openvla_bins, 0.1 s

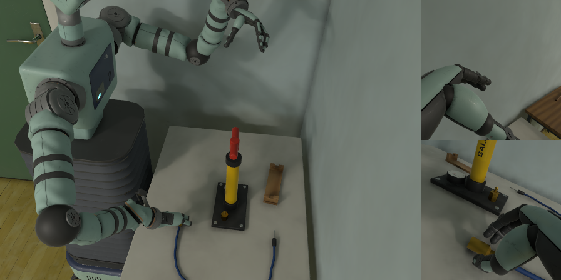R -103 267 1225, 15 35 92, 99 2 -16, 28, tips 12 19 104, 18 59 105, 3 59 105. L 89 -251 991, -24 96 -16, -90 -16 42, 81, tips 13 10 103, 18 -89 104, 3 -90 105. Base. Camera 1799, 0 -73 -69

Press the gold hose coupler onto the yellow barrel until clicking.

128 128 130 128 128 128 68 128 130 128 128 126 128 128 126 128 128 128 128 128 128 128 255 128 128 128 128 128 128 128 128 128 128 128 128
